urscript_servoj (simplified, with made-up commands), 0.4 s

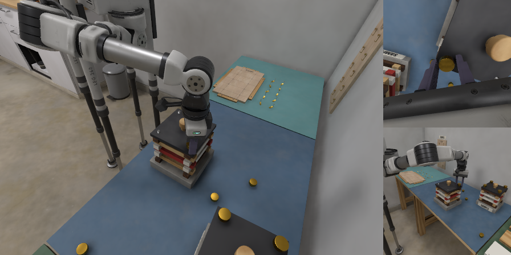R joints 63 112 -95 104 -70 80 164, 724 -86 193, 0 0 -100, -81 59 0, 34. Torso joints 653. Base. Camera 985 -348 613, -52 51 -69, 66 75 6
servoj([1.0956, 1.9518, -1.6575, 1.8157, -1.2166, 1.4050, 2.8697])
rq_move(175)
set_torso([0.653])
set_base([0.000, 0.000, 0.0000])

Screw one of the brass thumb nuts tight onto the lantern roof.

servoj([1.1037, 1.8741, -1.5980, 1.8203, -1.2827, 1.4742, 2.1974])
set_torso([0.654])
set_base([0.000, 0.000, -0.0005])
